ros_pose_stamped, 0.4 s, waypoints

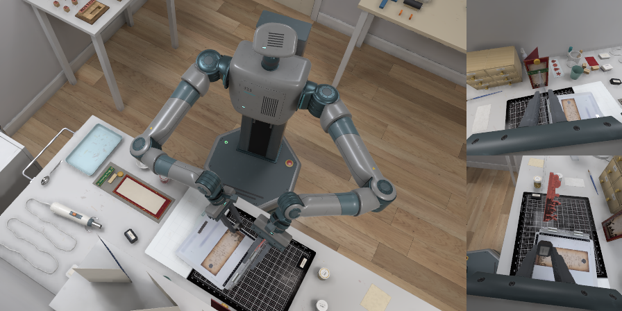R 605 72 126, 15 49 -86, 96 -28 1, 35. L 757 170 263, 65 -25 -72, -28 -96 8, 22. Base. Camera 1116 173 1676, -45 -12 -88, -34 94 4
right_pose: {position: {x: 0.6054, y: 0.0715, z: 0.1255}, orientation: {x: -0.771, y: -0.578, z: -0.217, w: 0.157}}
right_gripper: {position: 0.0348}
left_pose: {position: {x: 0.7567, y: 0.1700, z: 0.2632}, orientation: {x: 0.920, y: -0.119, z: 0.363, w: 0.089}}
left_gripper: {position: 0.0215}
base: {forward: 0.0000, left: 0.0000, turn_left: 0.000}

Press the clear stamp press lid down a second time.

right_pose: {position: {x: 0.5728, y: -0.0462, z: 0.1335}, orientation: {x: -0.771, y: -0.579, z: -0.212, w: 0.158}}
right_gripper: {position: 0.0258}
left_pose: {position: {x: 0.7328, y: 0.0878, z: 0.2583}, orientation: {x: 0.901, y: -0.185, z: 0.385, w: -0.079}}
left_gripper: {position: 0.0475}
base: {forward: 0.0000, left: 0.0001, turn_left: 0.000}
